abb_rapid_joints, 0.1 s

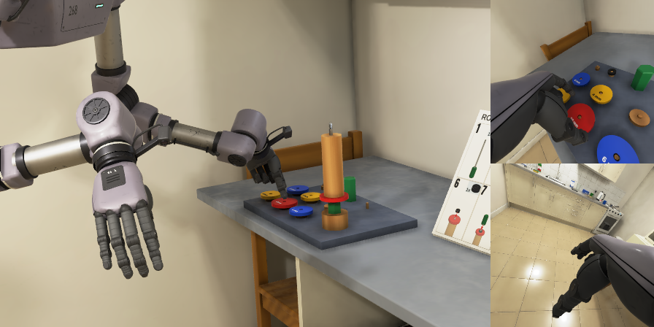R joints -27 7 129 -32 -81 81, 307 -393 228, 24 -2 -97, 28 -96 9, 96, tips 15 -12 123, 26 105 124, 5 106 125, -16 106 122, -40 102 103. L joints -14 16 88 -25 -73 125, 334 492 70, 32 7 -95, 28 -96 2, 50, tips 15 -2 124, 24 -91 126, 5 -44 74, -11 -40 66, -27 -38 60. Torso joints 790. Base. Camera 702 -1442 623, -22 95 -24, 97 21 -7
T_ROB_R: MoveAbsJ [-26.5,6.9,128.6,-32.4,-81.0,81.0], vmax, fine, tool0;
T_ROB_R: g_MoveTo 96.0;
T_ROB_R: Set_thumb [15.0,-12.0,123.1];
T_ROB_R: Set_index [25.9,105.4,124.4];
T_ROB_R: Set_middle [5.0,106.3,125.3];
T_ROB_R: Set_ring [-16.1,106.2,121.7];
T_ROB_R: Set_little [-39.7,102.0,103.2];
T_ROB_L: MoveAbsJ [-14.2,15.8,88.4,-25.4,-72.9,124.6], vmax, fine, tool0;
T_ROB_L: g_MoveTo 49.8;
T_ROB_L: Set_thumb [14.9,-2.3,124.3];
T_ROB_L: Set_index [24.5,-90.5,125.5];
T_ROB_L: Set_middle [5.0,-43.6,74.3];
T_ROB_L: Set_ring [-11.3,-40.1,66.2];
T_ROB_L: Set_little [-27.0,-37.6,60.0];
Set_torso [790.1];
Set_base [0.0,0.0,0.0];

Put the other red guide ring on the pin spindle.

T_ROB_L: MoveAbsJ [-13.1,14.6,83.5,-27.2,-69.4,126.1], vmax, fine, tool0;
T_ROB_L: g_MoveTo 49.6;
T_ROB_L: Set_thumb [15.0,-2.8,124.0];
T_ROB_L: Set_index [24.6,-90.6,125.5];
T_ROB_L: Set_middle [5.0,-43.7,75.0];
T_ROB_L: Set_ring [-11.3,-39.4,66.2];
T_ROB_L: Set_little [-27.0,-37.4,60.4];
Set_base [0.0,0.1,0.0];
